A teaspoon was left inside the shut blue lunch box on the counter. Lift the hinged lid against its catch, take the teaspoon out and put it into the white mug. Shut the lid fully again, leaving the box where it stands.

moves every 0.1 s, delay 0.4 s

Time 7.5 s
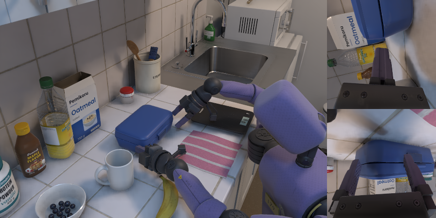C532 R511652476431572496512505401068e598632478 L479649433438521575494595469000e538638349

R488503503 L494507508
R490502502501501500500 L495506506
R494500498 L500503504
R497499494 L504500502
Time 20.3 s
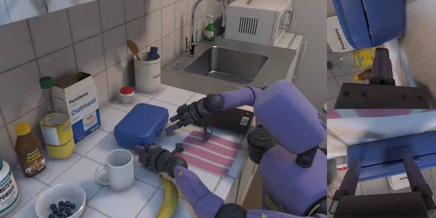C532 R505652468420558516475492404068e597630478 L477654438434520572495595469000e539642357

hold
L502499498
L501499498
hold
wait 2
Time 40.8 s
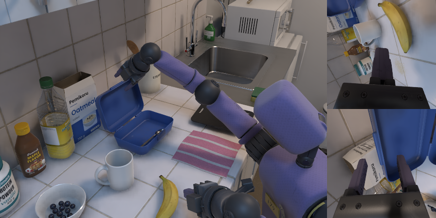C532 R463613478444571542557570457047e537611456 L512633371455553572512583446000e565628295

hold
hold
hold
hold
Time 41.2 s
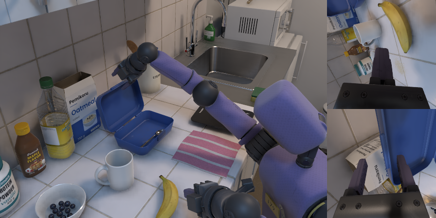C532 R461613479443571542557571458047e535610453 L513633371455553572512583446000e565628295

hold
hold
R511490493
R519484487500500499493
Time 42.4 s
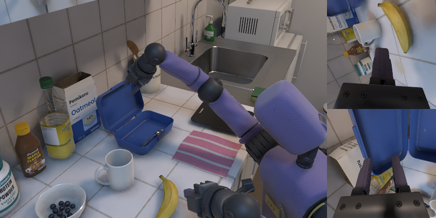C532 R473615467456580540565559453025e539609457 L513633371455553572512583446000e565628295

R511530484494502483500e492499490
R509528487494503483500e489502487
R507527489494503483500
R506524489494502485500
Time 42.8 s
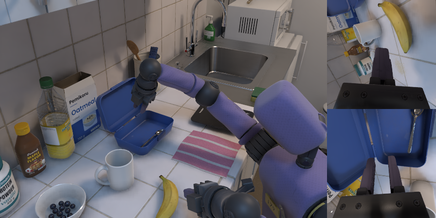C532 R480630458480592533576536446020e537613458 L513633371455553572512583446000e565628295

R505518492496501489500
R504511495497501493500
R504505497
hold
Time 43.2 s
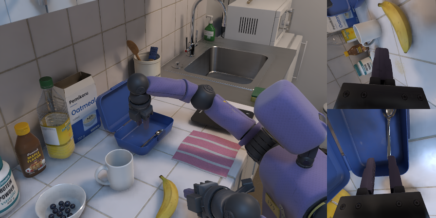C532 R483643452506597525580510440020e533614454 L513633371455553572512583446000e565628295

hold
hold
R502499499
R502501499
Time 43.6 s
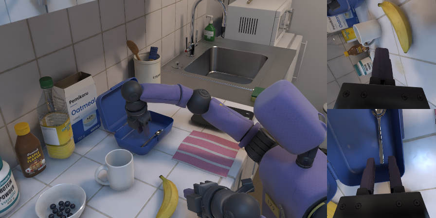C532 R484648451515597521579501439020e530617451 L513633371455553572512583446000e565628295

R502511501500503500500
R503522503500505500500e498506503
R503523503500504500500e499507504
R503517502500502500500
R504514502500501500500
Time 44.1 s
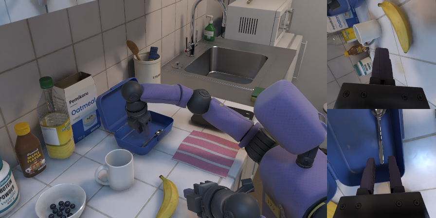C532 R484649451515597521579501439020e530617452 L513633371455553572512583446000e565628295

R505511502
R504506501
hold
R502500499
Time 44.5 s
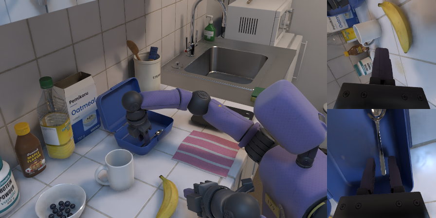C532 R484658452517597520576500435020e531620455 L513633371455553572512583446000e565628295

R502500499500500500480
hold
hold
hold
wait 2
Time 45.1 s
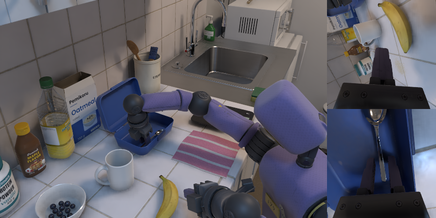C532 R485660453517597520576500435020e532622457 L513633371455553572512583446000e565628295

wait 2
R501489499
R502477499
R504469498499501502500
R505465496498501503500
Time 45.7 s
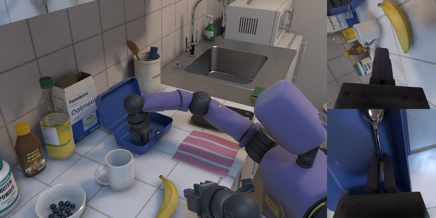C532 R485660453517597520576500435007e532622457 L513633371455553572512583446000e565628295

R504463489496502505500
R502463482494503508500
R499467477492504511500e504480488
R495472473491505512500
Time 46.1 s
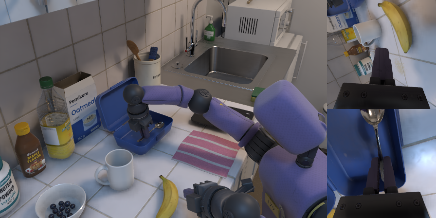C532 R485650452515597518575501434007e532619455 L512633371455553572512583446000e565628295

R493473471490505513500
R492474470489505513500
R491476470489505513500
R490477470490506513500
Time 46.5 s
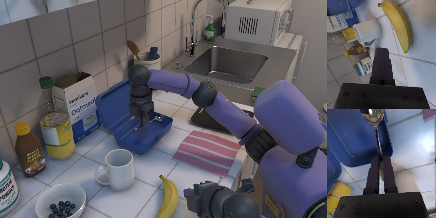C532 R484635444502600508571504430007e534610451 L513633371455553572512583446000e565628295

R489480472490506513500
R488483473490505513500
R487486475490505514500
R487489476490505514500
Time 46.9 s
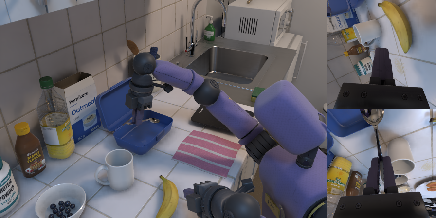C532 R479624431482598493564506424007e535606447 L513633371455553572512583446000e565628295

R486491478489505513500
R485493479489505513500
R485494479490505513500e499502501
R485494480490505513500
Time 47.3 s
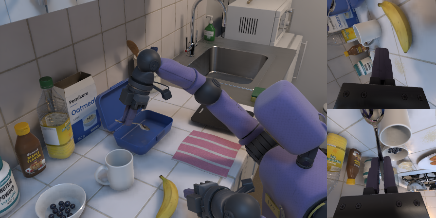C532 R472616419461590481556507417007e535604445 L513633370455553572512583446000e565628295

R486494481490505513500
R487495483491504512500
R491496488494503508500
R495498493497502505500
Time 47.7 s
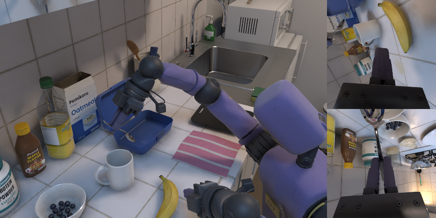C532 R465613410443577472548504412007e535605446 L513633371455553572512583446000e565628295

hold
hold
R502500500
hold
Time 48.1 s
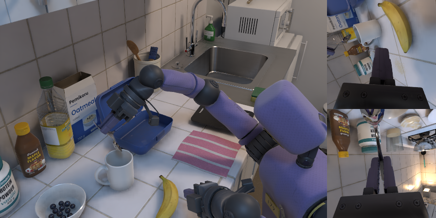C532 R459611403430564468542500409007e534606447 L513633370455553572512583446000e565628295

hold
hold
hold
R502500501
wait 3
R503513500
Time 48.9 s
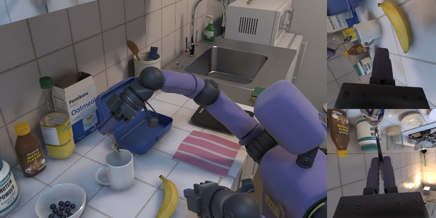C532 R459611403429563468542501409007e534606447 L513633370455553572512583446000e565628295

R504528501
R506536503
R508539504e502515517
R508534503e503511513
R508527502
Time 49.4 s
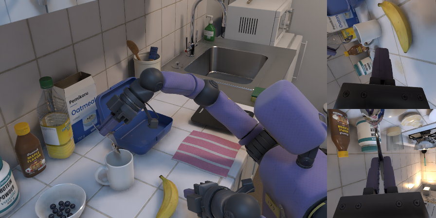C532 R459614403429563468542501409007e534607448 L513633370455553572512583446000e565628295

R506521502
R504515501500500500510
R503508500
R502503500
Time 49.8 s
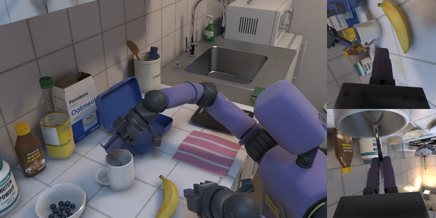C532 R461630404429563468542501409007e536613456 L513633371455553572512583446000e565628295

hold
hold
hold
hold
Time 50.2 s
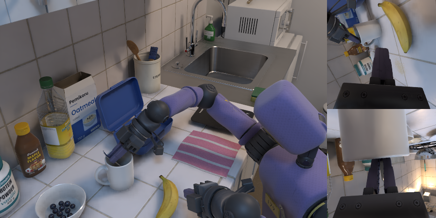C532 R462637405429563467542501409007e536616459 L513633371455553572512583446000e565628295

hold
hold
hold
R508490502
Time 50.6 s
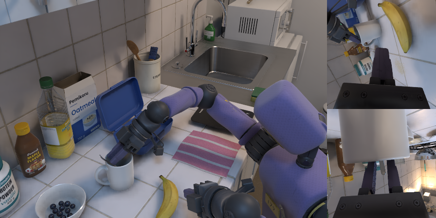C532 R462638405429563468542501409017e536617459 L513633371455553572512583446000e565628295

R514480505
R516476509
R515476512501500499500
R511479517507499498500
R508481521513499498500
R505482525516499497500
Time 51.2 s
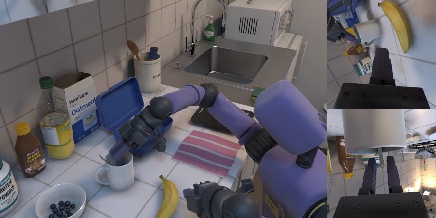C532 R465633406429563468542501409017e538616461 L513633371455553572512583446000e565628295

R504483529517499496500 L501499501
R504484530517499496500 L496500509502499501500
R503484530517499497500 L489501518505497502500
R501487531517499497500 L481502529508495503500e480498516
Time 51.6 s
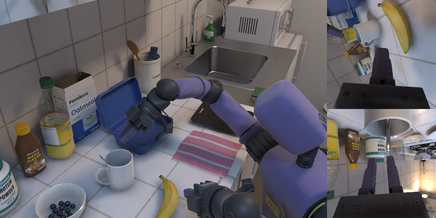C532 R470624414431567473543509410017e541613462 L513633371455553572512583446000e565628295

R499489533518499497505e494496490 L476502538511493504500
R498492535518499496500 L474503542512493504500
R497496537517500496514 L474503542512493504500
R495499540518500497500 L475503542512493504500
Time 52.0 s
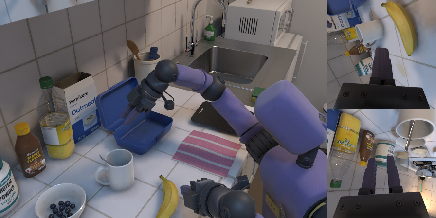C532 R471617427436576490546528416017e542609459 L510634375453550573512585449000e562628297

R493502543518499497513 L475502542512493505500
R491506545518499497500 L474502542512493505500
R489509545518499497511 L475503542512493504500
R489509544517500497500 L477506542512493504500
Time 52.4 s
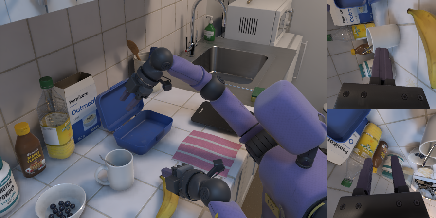C532 R470613443441580509550545426033e541607457 L498635393444535575512593465000e550629309

R491509541516500497503 L480509542510494503500e492526553
R494506530512499498500 L486514542506497502500e498516550
R497503518508500499500 L491517540
R500501507 L496515531
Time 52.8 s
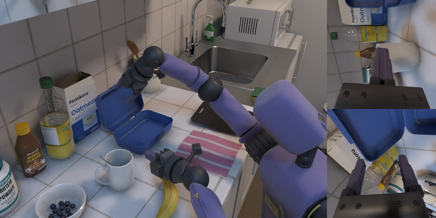C532 R466616462445578529554560441057e539609457 L486637413435519573509598483000e540640328

R502501501 L499511520500499500500
L500506509
hold
hold
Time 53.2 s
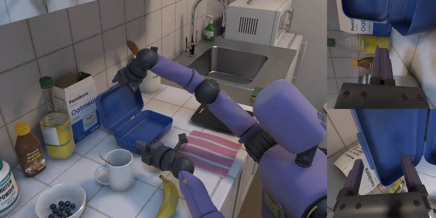C532 R462619477448575541557567452060e537610456 L479643432431510571507599493000e539648350

hold
L503499499
hold
R503499498
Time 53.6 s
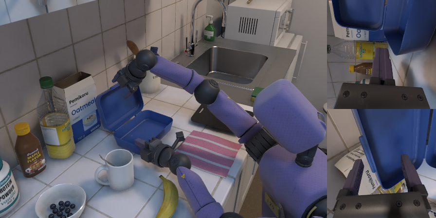C532 R462619477448574542557567453060e537611456 L478646438430510571507599493000e540650357

R504499497
hold
R503500499
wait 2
R499505502 L501504501498502499500
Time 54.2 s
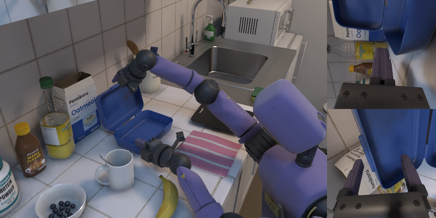C532 R462619477448574543557567453060e537611456 L478646438430510571507599493000e540650356

R495511506 L500509503497503497500
R493514508 L500509503497502497500
R493514508 L500508502497502498500
R494512507 L501505500498501498500
R496511506 L501505500
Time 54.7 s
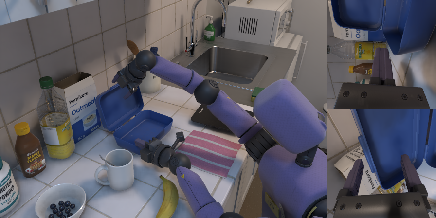C532 R462620477448574542557567453060e537611456 L478647438431512572508599491000e540649357

R503506499
R512499492
R516496490e513497513
R516496490
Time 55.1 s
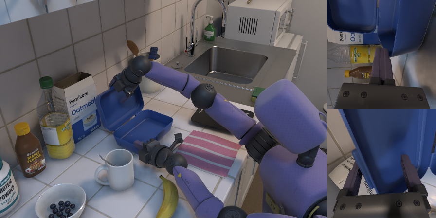C532 R458626481448574542557567453060e533614454 L477649439434516573510599488000e540646358

R518496488
R521495487
R524495485
R527495484e510507513 L502503499
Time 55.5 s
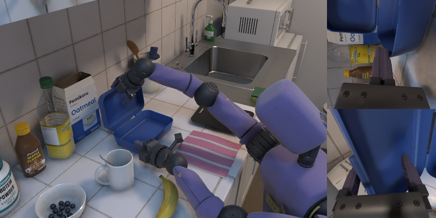C532 R461626479447574543557568453061e537614458 L477649439434516573510599488000e540646359

R530495483e508510512 L503495494
R532495483e508508510 L504486486
R533500483 L508480471e495488468
R532507484 L512480460e496488458
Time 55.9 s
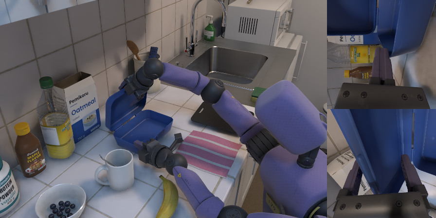C532 R469625474448574543557568453060e543615464 L477649439434516573510599488000e540646359

R527518485 L515484457498501500500
R521526488 L518487457496503499500
R517530490 L522490458493504498500
R514531491500500499500 L527493458491505498500e515472455
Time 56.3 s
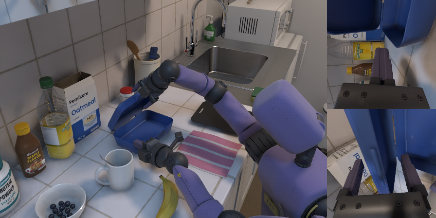C532 R481624467448574543557568453060e548619470 L478645433434517573512599487000e538643350

R511529494 L529494458490506497500e519470458
R509525494 L530494458490507497500e524474461
R512518491 L530495459490507497500e526480465
R515511488 L529495459490506497500e527487468
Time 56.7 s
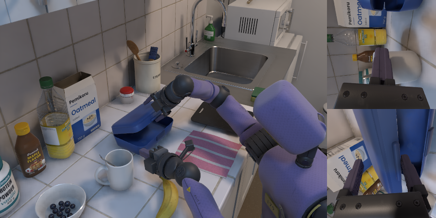C532 R490635461447574543557568453060e551627475 L484639414436522574512597481000e540637329

R511508490 L529494459490506498500e528492471
R507508493 L530495459490506498500
R505510496 L527496463491506497500
R503512499 L522496469492505498500
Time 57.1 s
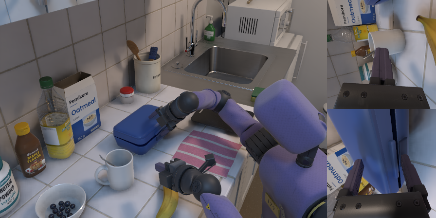C532 R495646458448574543557568453060e554632477 L497636395444536575513593465000e550626310

R501510500 L514497479494504499500
R501509500 L508499489497502499500
L503500496
L501499499
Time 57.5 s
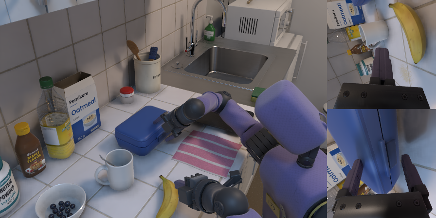C532 R498649455447573543556569454062e554633477 L509634377452548573512587451000e563624298

R501509500498500496506 L501499500499500500500
hold
hold
hold
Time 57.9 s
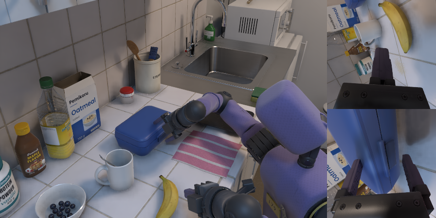C532 R498649455446571544555570454064e554634477 L513633370455552572511584446000e567625294

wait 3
L499500501
hold
L500499501
hold
hold
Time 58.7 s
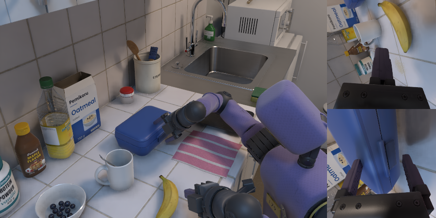C532 R498649455445571545554571455064e554633477 L513633370455553572511583446000e567625294

R503500498
R504493496
R503493497
hold
